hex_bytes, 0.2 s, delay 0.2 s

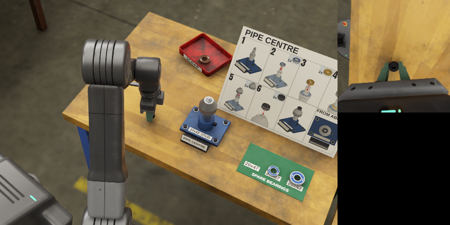R -49 1243 907, 0 100 0, 13 0 99, 26. Base. Camera 1266, 1 81 59, 100 -1 0

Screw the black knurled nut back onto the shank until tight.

7347D75D4801806620FFF800800800
